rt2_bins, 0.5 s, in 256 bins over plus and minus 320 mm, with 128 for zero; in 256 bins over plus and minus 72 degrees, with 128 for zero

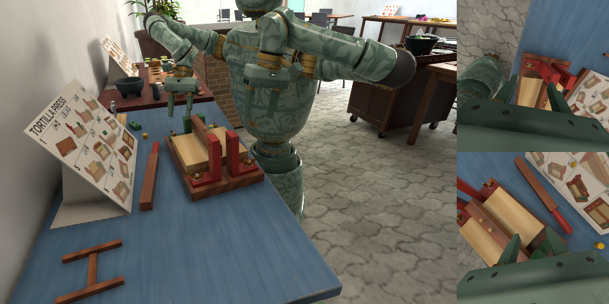R 525 0 145, 42 30 -86, 57 -82 0, 52. L 457 298 213, 19 -7 -98, 93 -32 20, 60. Base. Camera 952 734 483, -57 -65 -51, -74 67 -3

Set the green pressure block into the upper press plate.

0 134 90 127 122 136 54 135 128 128 128 128 128 128 116 128 128 128
